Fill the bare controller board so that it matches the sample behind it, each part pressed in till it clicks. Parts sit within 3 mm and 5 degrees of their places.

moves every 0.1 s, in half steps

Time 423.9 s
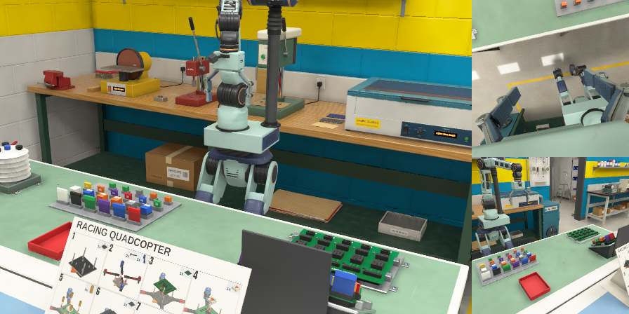C519 R496606701500600499410501543138e496529789

hold
B502501500
B506505499
B511509498
B517514498
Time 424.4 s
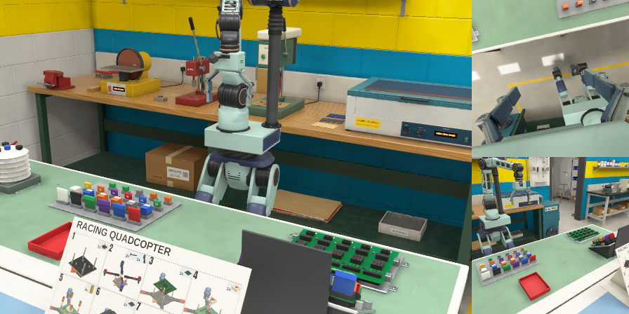C519 R496606697500600499410501543138e497529786

B523518497
B528522496
B533525495
B536528495
B540531495
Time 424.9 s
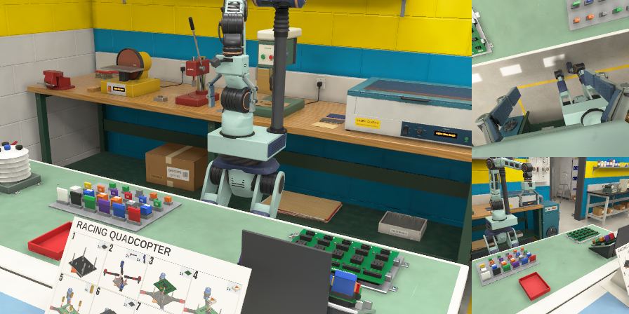C519 R499606676500600499411501545138e501529767

B543534494
B545535494
B546536493
B547537493
B547537493
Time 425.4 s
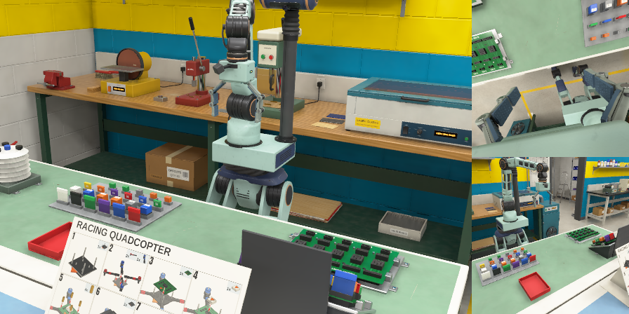C519 R503606644500600499412501547138e507529736

B546536494
B545535494
B543533494
B540531494
B537529495
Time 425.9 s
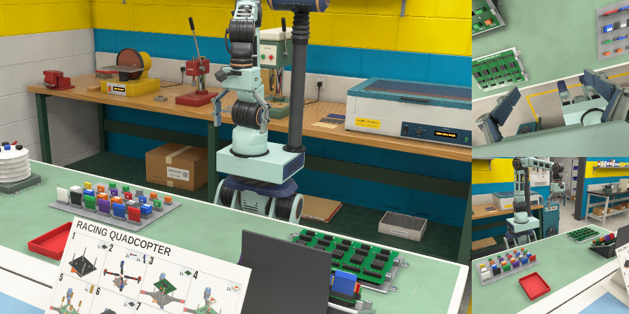C519 R506606615500600499413501549138e512529706

B533526496
B528522496
B523518496
B518514497
B513510499
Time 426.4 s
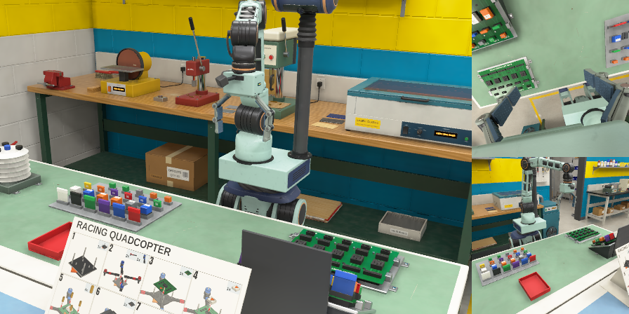C519 R507606598500600500413500550138e515529687

B507506499
hold
hold
hold
hold
hold
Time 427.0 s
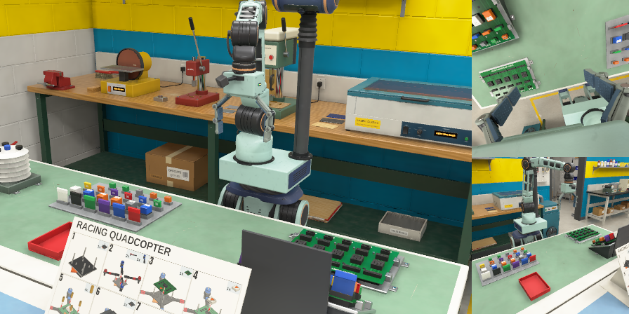C519 R507606597500600499414501550138e515529685

hold
hold
hold
Re508500499
hold
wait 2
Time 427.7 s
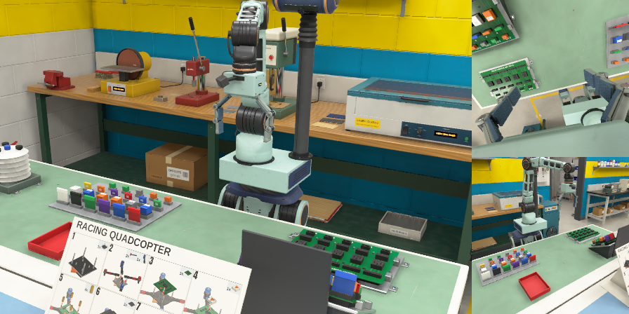C519 R507606597500600499414501550138e516529685

Re510500498
hold
R496504506500492500460
R477512519500478500460
R458522537500468500460
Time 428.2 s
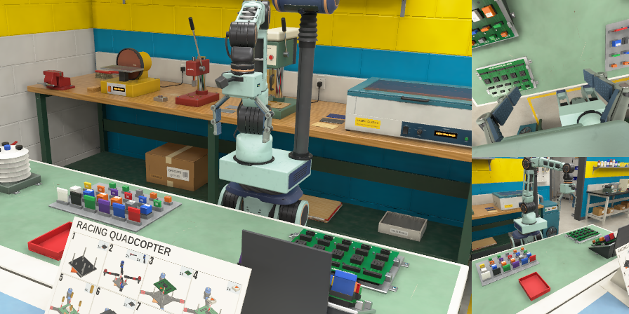C519 R505607599500600499410501543133e517529686

R440530552500466500460
R429536562500466500460
R424540566500466500460
R424540566501466502460
R500500500500500500460
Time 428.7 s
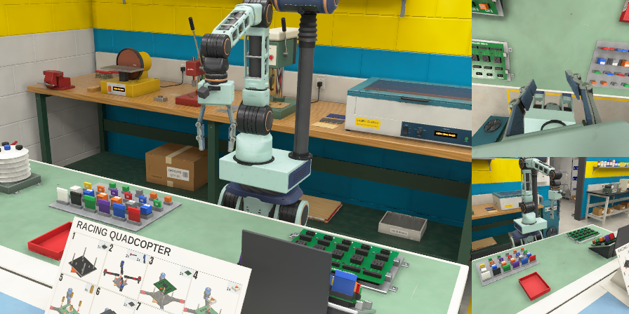C519 R486617616501600499401501512064e519528696

R532482471500514500464
hold
hold
hold
R499502498
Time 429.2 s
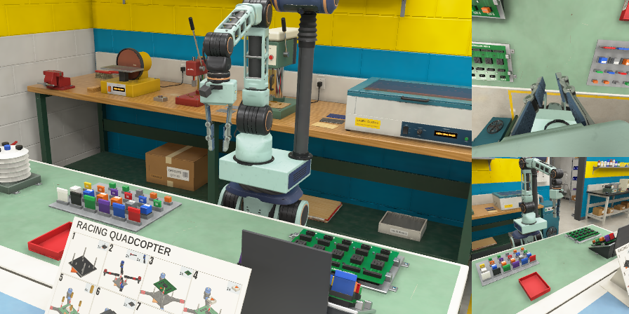C519 R490615612501600499402501518028e518528694

R485510501500488500500
R466522506500476500500
R442536511500472500500
R425546515500470500500
R414550521500470500500
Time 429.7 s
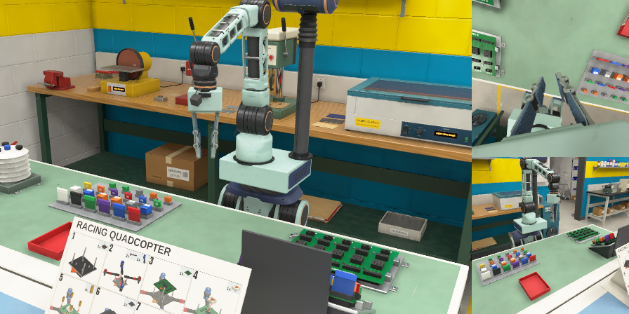C519 R478622614501600499400501497028e516528690

R412550526500472500500
R414548532500472500500
R415546536501470502500
R417546541499470503500
R419544547499470503500
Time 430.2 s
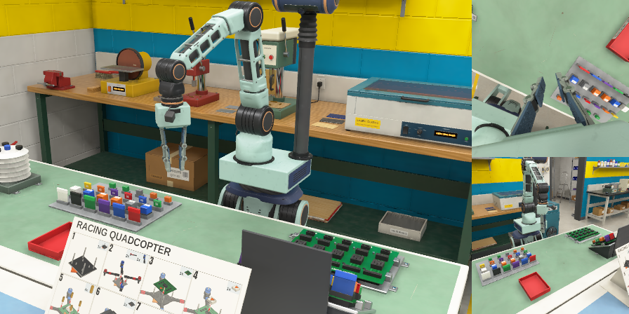C519 R455636624501600500405501470028e508530683

R420542553499470503500
R422540554500472500500
R424540560500472500500
R427536563499470503500
R432534570499470503500
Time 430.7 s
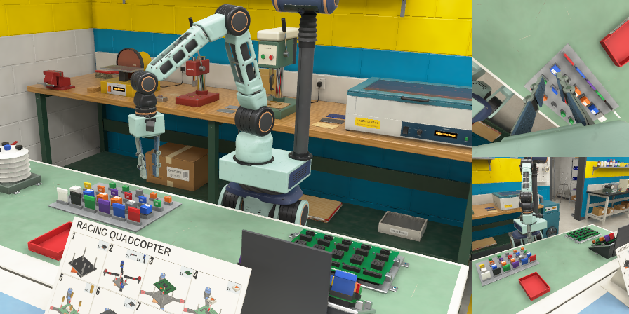C519 R433647640501600499417501445028e497533679

R434532576501472502500
R437532579501470502500
R443530581501470502500
R446526584501472502500
R449522587501472502500
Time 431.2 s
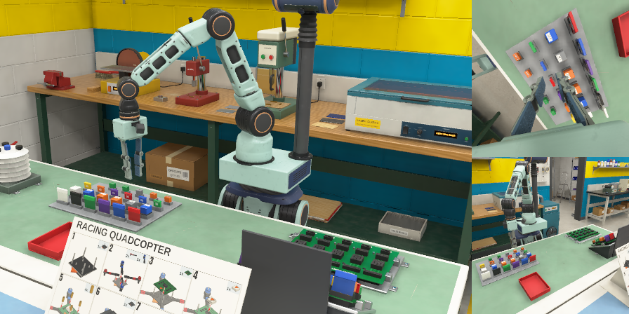C519 R416655662501600500435501424028e486536681

R455520591501470502500
R460520594501472502500
R469526584501484502500
R475530565500494500500
R485532540
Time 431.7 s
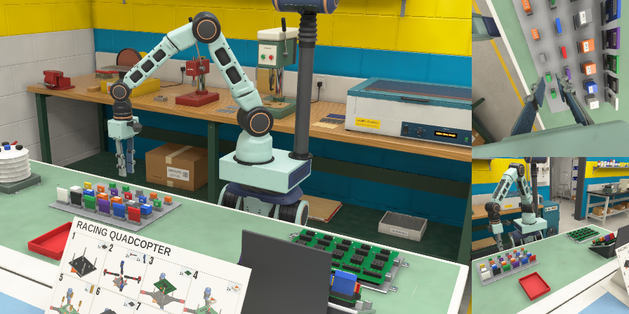C519 R407662685501600500451500413028e476540687

R494528517501500502500
R500516504
hold
R500500500
hold
R500504500
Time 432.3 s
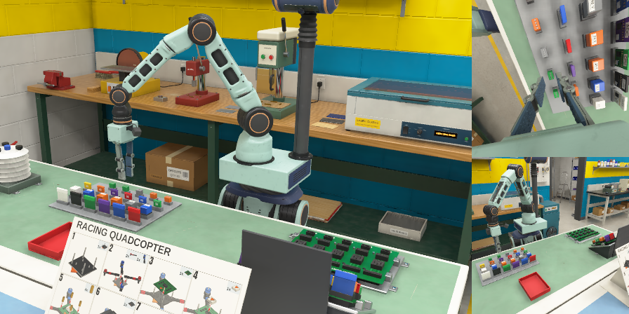C519 R406666688500600500451500413028e474541687

R496520501
R493540505
R495546504
R498542501
R500530500
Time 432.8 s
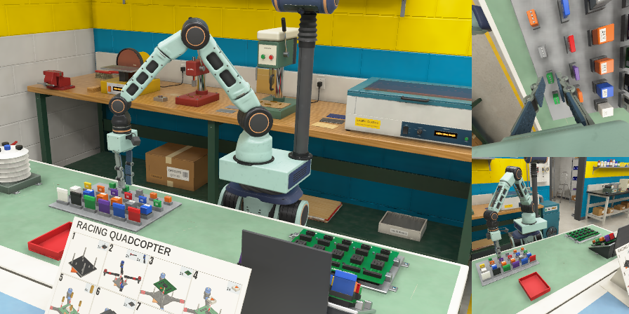C519 R405675688500600500451500413028e468545687

R500520500
R500508500
hold
hold
R500500500500500500472
hold
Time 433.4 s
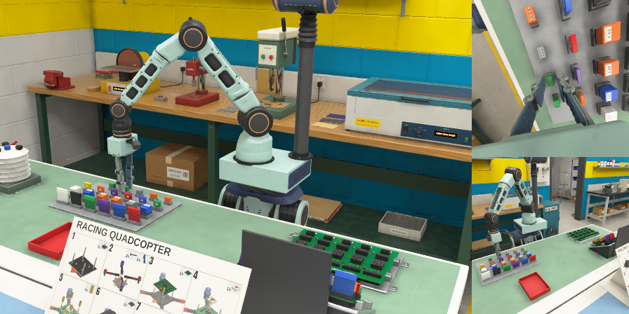C519 R405678688500600500451500413028e467546687

hold
hold
hold
hold
hold
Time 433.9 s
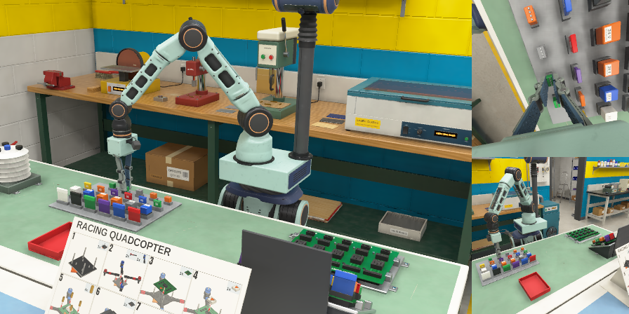C519 R405678688500600500451500413013e467546687

hold
R500480500
R503458497
R521446477
R540450453
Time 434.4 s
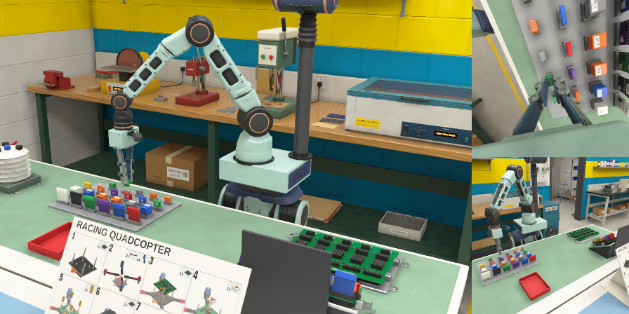C519 R408669685500600500451500413013e472542687

R560466431
R569484421
R574494419
R575498421
R577498420e544486480
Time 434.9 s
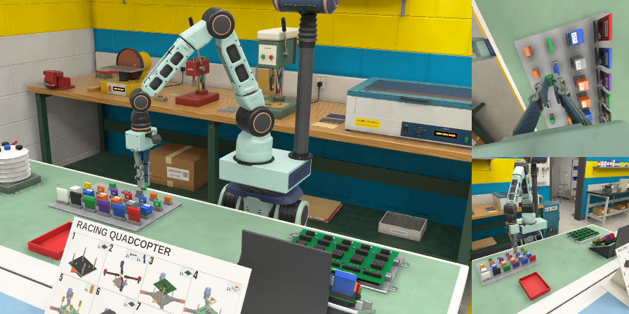C519 R427666663500600500451500413013e487535683

R580498421
R580498423
R581498425
R582500427
R585500430
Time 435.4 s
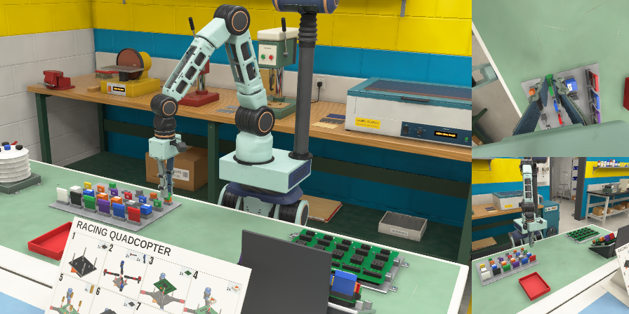C519 R450665642500600500451500413013e498532679

R588498431
R588498431
R589498435
R592498436
R592498438500500500500
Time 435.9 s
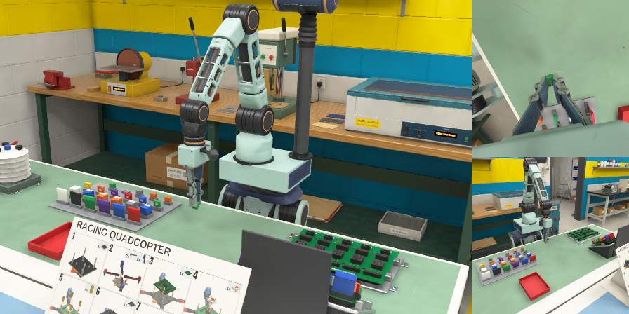C519 R474665624500600500451500413013e506531676

R592498438
R594498442
R594498444
R597500445
R598500447
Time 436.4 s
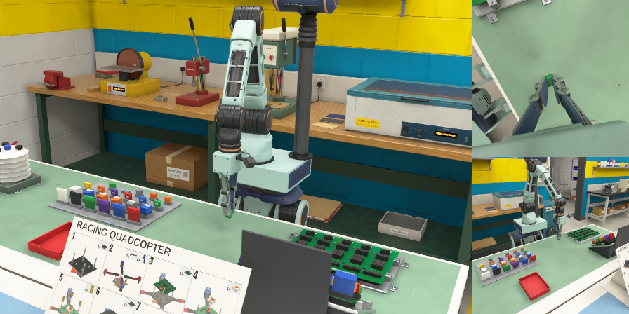C519 R501664608499600500451500413013e511532670

R598498449
R600498452
R600498454
R601498456
R602498458
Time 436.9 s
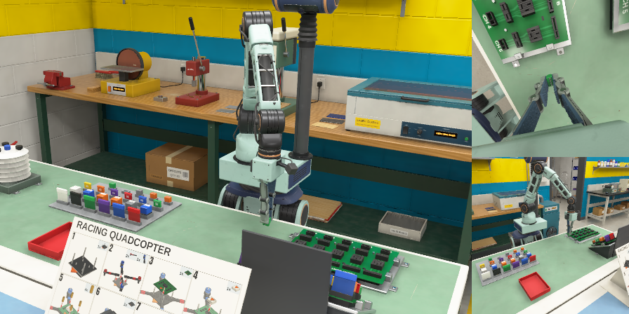C519 R529664595500600501451500413013e518536661

R602498460e539516468
R604498464e542518469
R606498465
R605500467
R606500469
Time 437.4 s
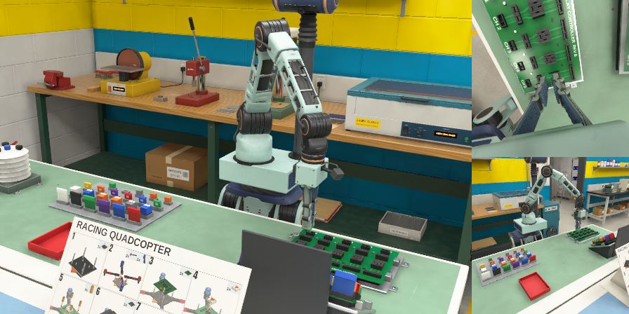C519 R558663585500600501451501413013e529541651

R607498471
R605498474
R609498477497500499500
R611500478
R611500482
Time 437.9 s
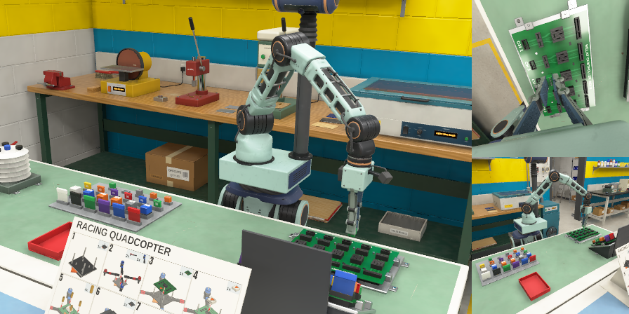C519 R588663578500600500451500413013e542550643

R608502486
R598508487
R584516490
R554524495
R525526497
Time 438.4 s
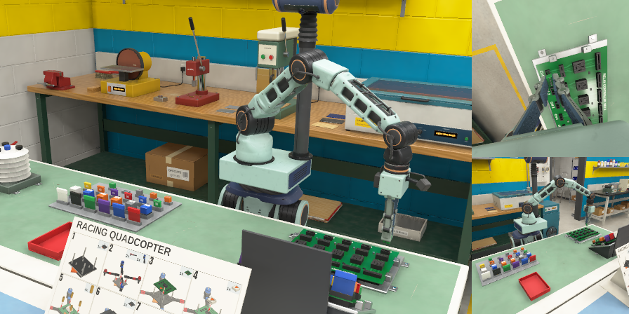C519 R609667576500600500451500413013e556562637

R506516498
hold
hold
R500506504
R500514506
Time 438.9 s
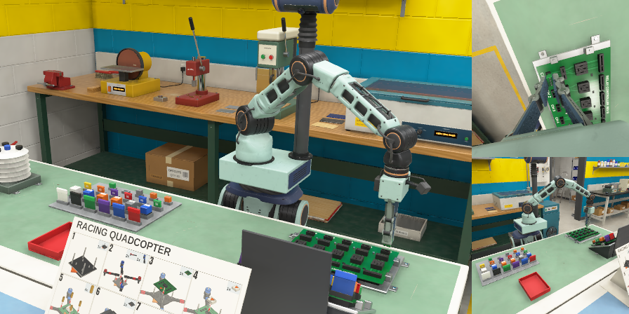C519 R609669576500600500451500413013e556563637

R500514506
R500512506
hold
hold
hold
R498502501
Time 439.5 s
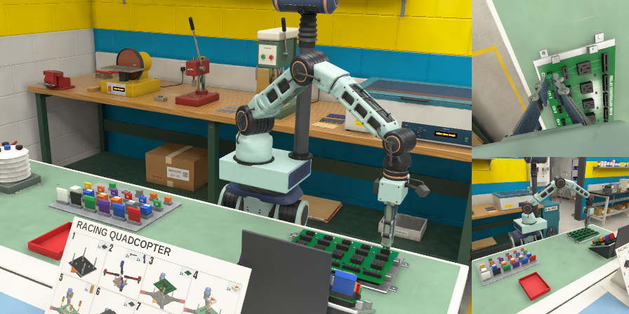C519 R609671577500600500451500413013e557563637

R496504501
R497508499
R499512498
R500516500
R500518500
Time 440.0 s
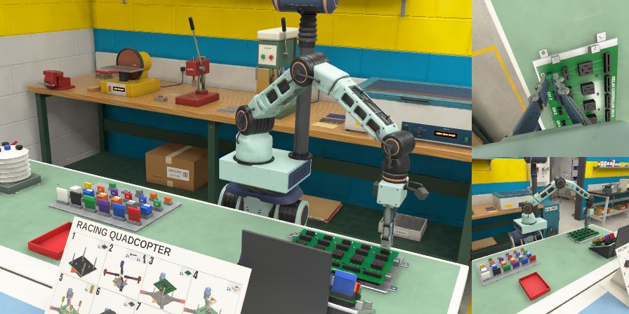C519 R609673577501600499451500413013e557564636

R498522501
R497528499
R497528499
hold
R498508501
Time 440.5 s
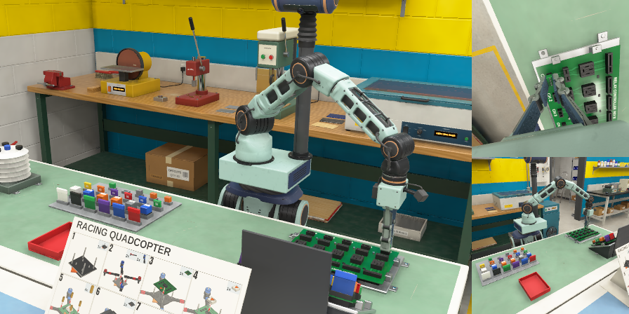C519 R609675577501600499451500413013e557564636

R498500501
R498498501
hold
hold
R497498499501500502515
hold
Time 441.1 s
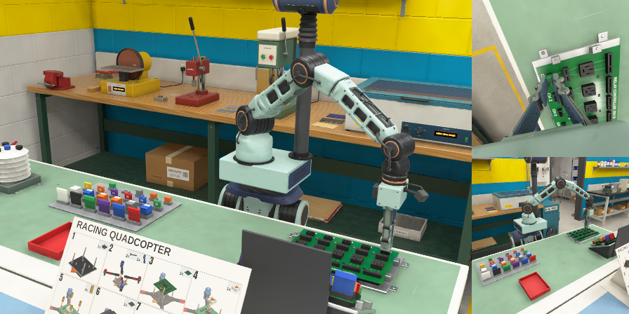C519 R609675577500600500451500413016e557564636

hold
hold
R503500501
hold
R500488500
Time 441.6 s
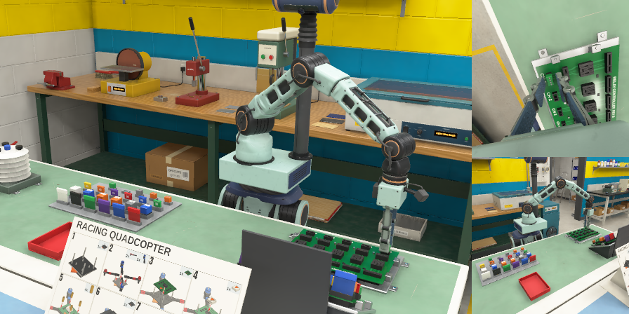C519 R609674577500600500451500413028e557564636

R500470500
R482458503
R450456508
R421464512
R404480517
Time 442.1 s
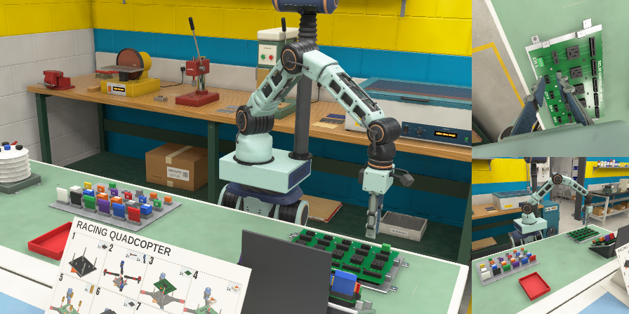C519 R596664579500600499451499413028e550555641

R399492520
R396498524
R396498524503500501495
R396498524
R396498526
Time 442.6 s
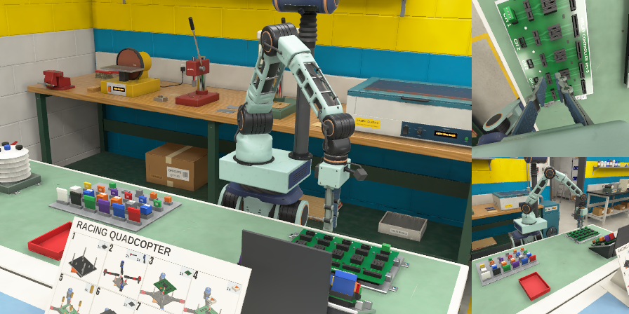C519 R570664585500600500451500413023e534544649

R400498529
R399498531e465474538
R397500532e468476540
R399498533e466478536
R400498535e468480535
